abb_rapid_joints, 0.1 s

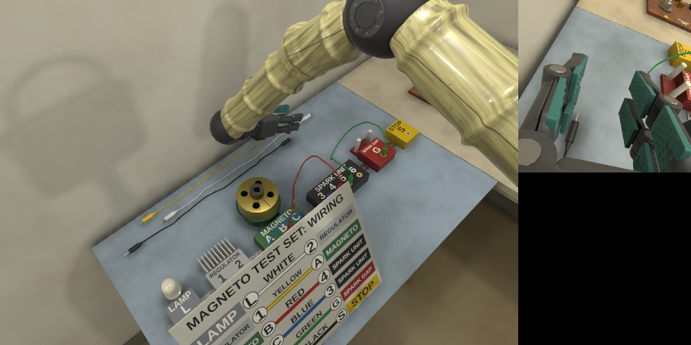R joints 110 11 13 77 -83 -79 -39, 850 -441 900, -8 -87 -48, -100 6 7, 44. Torso joints 690. Camera 371 102 1626, 45 -38 -81, -71 -70 -7
MoveAbsJ [109.7,11.1,13.1,76.6,-83.4,-79.3,-38.6], vmax, fine, tool0;
g_MoveTo 44.0;
Set_torso [689.5];

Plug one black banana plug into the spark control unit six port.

MoveAbsJ [104.5,8.2,12.0,71.0,-83.9,-82.3,-34.3], vmax, fine, tool0;
